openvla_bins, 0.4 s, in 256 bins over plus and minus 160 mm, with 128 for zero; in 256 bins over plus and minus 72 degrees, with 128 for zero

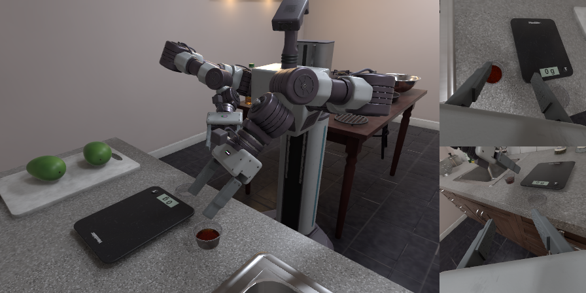R 6 4 842, -8 72 -69, -99 -2 10, 72. L -39 113 599, -63 78 3, -40 -36 84, 80. Camera 419, -3 -91 -41

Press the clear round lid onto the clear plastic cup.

128 128 128 128 128 128 176 113 101 191 128 141 133 196
